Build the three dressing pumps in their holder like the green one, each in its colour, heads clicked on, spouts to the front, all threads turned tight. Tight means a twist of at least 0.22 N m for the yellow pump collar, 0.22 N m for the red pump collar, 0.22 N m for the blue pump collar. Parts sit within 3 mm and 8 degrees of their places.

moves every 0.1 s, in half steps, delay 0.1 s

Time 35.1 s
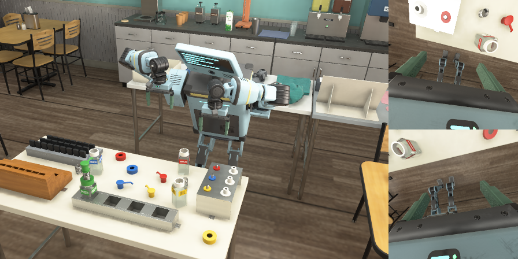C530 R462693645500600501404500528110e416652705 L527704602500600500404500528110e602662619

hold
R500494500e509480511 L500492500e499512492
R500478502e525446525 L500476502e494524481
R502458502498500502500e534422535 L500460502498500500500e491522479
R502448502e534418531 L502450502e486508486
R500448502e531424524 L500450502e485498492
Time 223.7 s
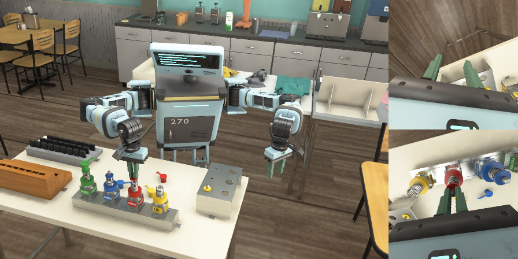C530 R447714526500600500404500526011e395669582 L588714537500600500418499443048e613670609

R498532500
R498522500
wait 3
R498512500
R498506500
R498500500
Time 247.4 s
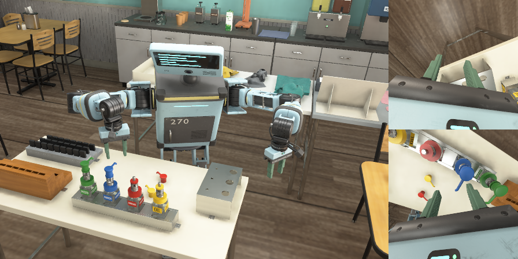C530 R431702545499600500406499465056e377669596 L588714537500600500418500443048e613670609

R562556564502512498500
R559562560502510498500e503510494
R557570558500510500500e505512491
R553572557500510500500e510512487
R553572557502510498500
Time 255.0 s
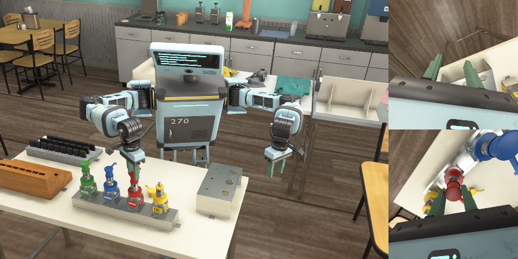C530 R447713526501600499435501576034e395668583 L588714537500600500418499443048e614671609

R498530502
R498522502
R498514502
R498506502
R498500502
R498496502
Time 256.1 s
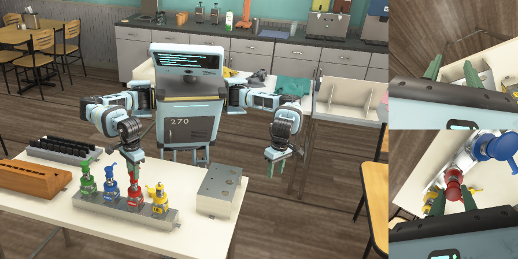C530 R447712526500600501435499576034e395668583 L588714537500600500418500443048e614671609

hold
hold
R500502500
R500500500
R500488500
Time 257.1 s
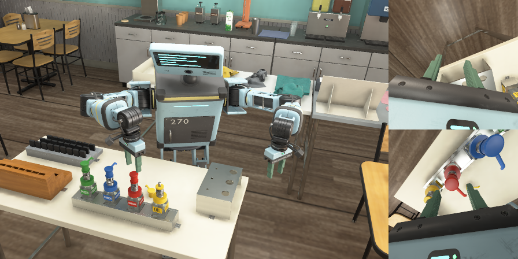C530 R448702528500600501431500572057e396664583 L588714537500600500418500443048e614671609

R520496551500468500500
R519526553500468500500
R519554553500468500500
R520574551500468500500
R519586553502468500500
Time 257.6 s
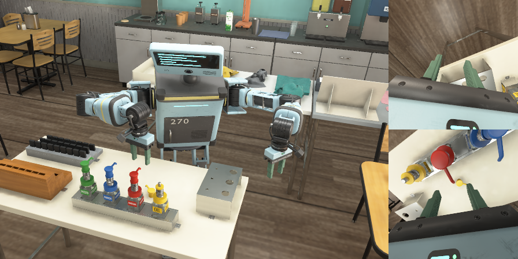C530 R453710544500600500411500546057e390667586 L588714537500600500418500443048e614671609

R521586553502466500500e484530502
R521584553500466500500e488528502
R520584551500468500500e492532499
R513584540500476500500e494536497
R509584523500486500500e501536494
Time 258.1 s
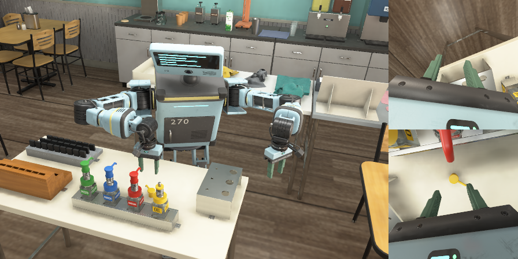C530 R458731557499600500402499520057e387674586 L588714537500600500418500443048e614671609

R505586511e499536496
R501584504e503536494
R498564500
R498540500
R500516498
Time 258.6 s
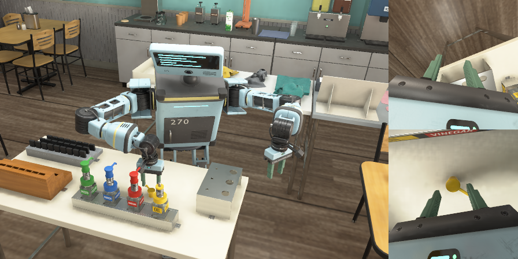C530 R459752559499600500401499516057e387684585 L588714536500600500418500443048e614671609

hold
R500500500500498500500
hold
hold
R498508500
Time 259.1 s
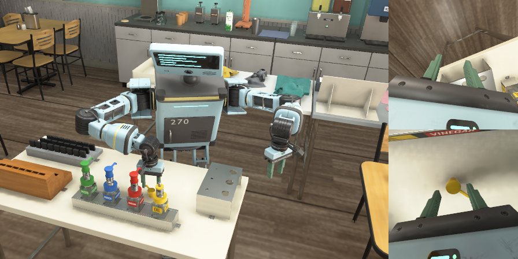C530 R459753559499600500401499515057e387685585 L588714537500600500418500443048e614671609

R498518498500502500500
R500524498
R502524500
R500520502
R500516500
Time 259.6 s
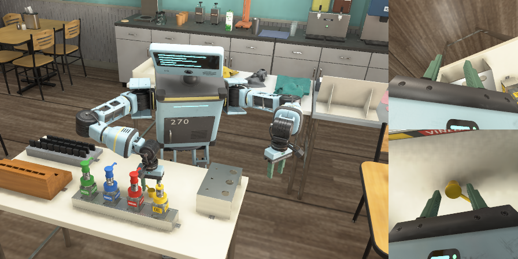C530 R459758559499600500401499516057e388687584 L588714537500600500418500443048e614671609

hold
R500502500
R500500500500500500470
hold
hold
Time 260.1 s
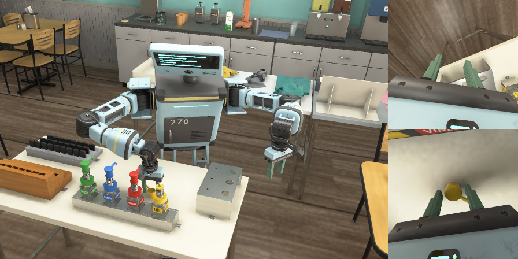C530 R459759559499600500401499516041e388688584 L588714537500600500418500443048e614671609

hold
R500498500
R500486500
R500466500
R500438498e493468505
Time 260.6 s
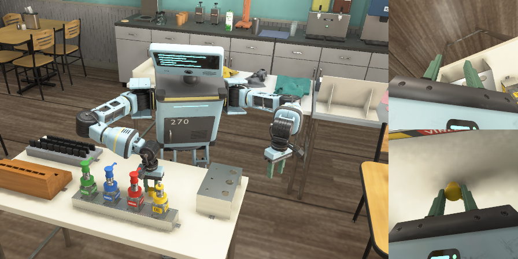C530 R459756559499600500401499516034e388687585 L588714536500600500418500443048e614671609

R502414498500502500500e495454505
R502402496502504500500e499454504
R503402492502506500500e504456502
R508412473500516500500
R512424455500526500500
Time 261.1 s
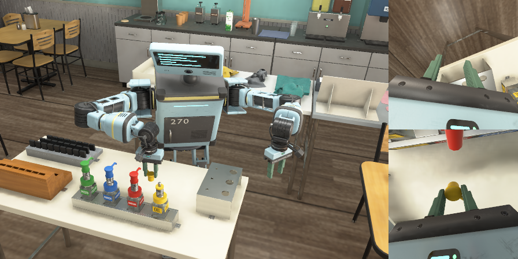C530 R460731556500600500403500523034e388675585 L588714537500600500418500443048e613671609

R515432443502532500500
R518430438500536500500
R518430436500538500500
R516428436498538500500e550462484
R516430438498538500500e554460485
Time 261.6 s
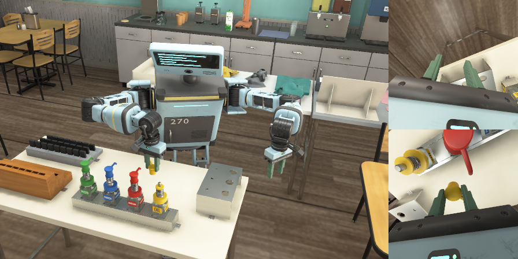C530 R464713541500600501414499551034e397668581 L588714536500600500418500443048e614671609

R516432438498538500500e559468483
R516442438498536500500e560470486
R516462438500536500500
R516490440500536502500
R515516445500532502500
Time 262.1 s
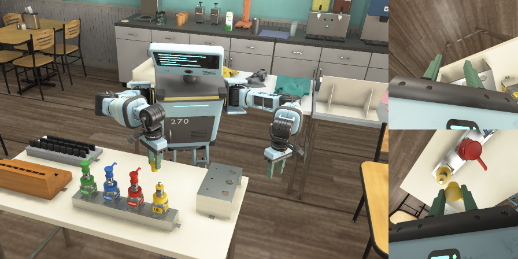C530 R469699524500600501437499578034e413660577 L588714537500600500418500443048e614671609

R509532463498522500500
R505532480498512500500
R501522492
R500512498
R500506500
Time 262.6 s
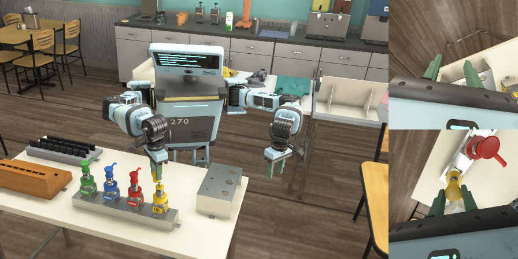C530 R471705517500600501449499586034e421663574 L588714537500600500418500443048e614671609

hold
hold
hold
R505502505
R511506507500498500500
R511510507
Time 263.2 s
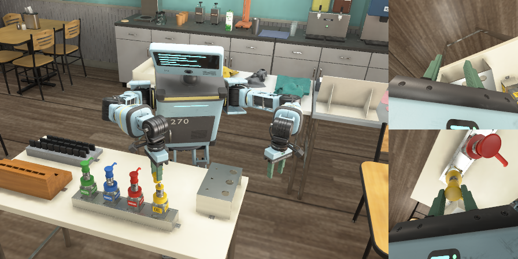C530 R472706518500600501448499586034e421664574 L588714537500600500418500443048e614671609

R509510505
R506512503
R502514500
R500510500
hold
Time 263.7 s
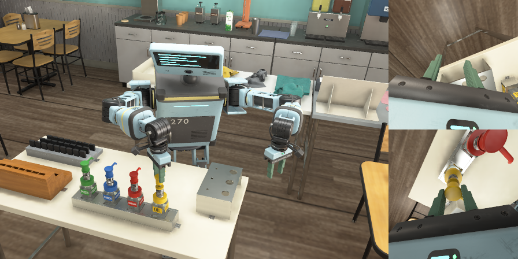C530 R473710518500600501448499585034e421665574 L588714537500600500418500443048e614671609

hold
R500506500
R500516500
R500522500
R498530500
R498532500e494510499
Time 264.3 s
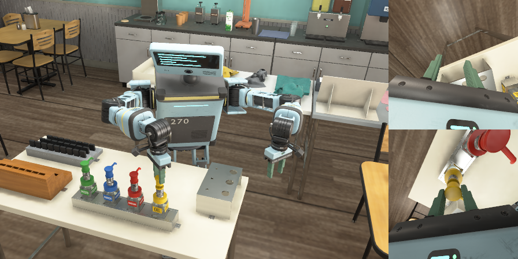C530 R473711519500600500448500585034e420666574 L588714537500600500418499443048e614671609

R498536500e496508499
R498538500
R498542500
hold
hold
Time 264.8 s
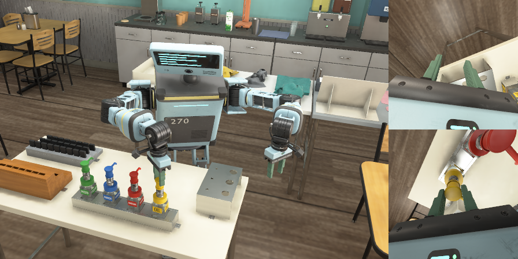C530 R473713518501600499448501585034e420666574 L588714537500600500418499443048e614671609

R498528502
R498522502
R498512502
R498504502
R498500502
R498496502
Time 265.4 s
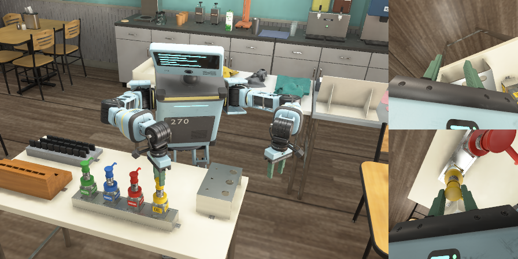C530 R473713518500600500448500585034e420666574 L588714536500600500418500443048e614671609

R500496500
R500496500
hold
hold
R500504500
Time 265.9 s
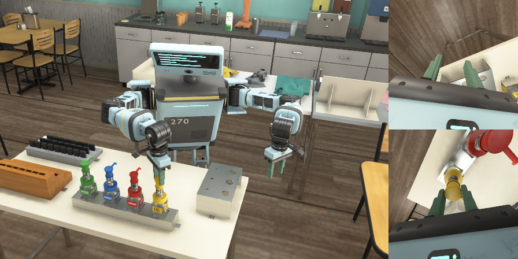C530 R473712519500600501448499585034e420666574 L588714537500600500418500443048e614671609

R500508500500500500519
R500508500
hold
hold
R500498500
R500488500
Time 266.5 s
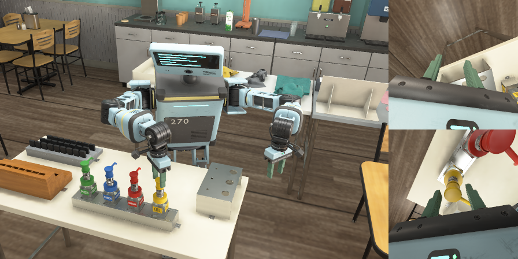C530 R473713519500600501448499585053e420667574 L588714537500600500418500443048e614671609

R502472502
R501452506
R500438514
R501446536
R504460563e465470518
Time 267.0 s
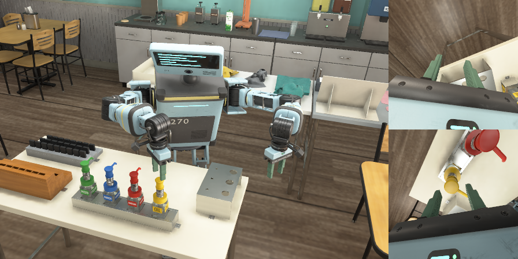C530 R473702521500600501448499585053e419661575 L588714537500600500418500443048e614671609

R507474584e455474520
R508482596e451480522
R508486598
R508488598
R508490594
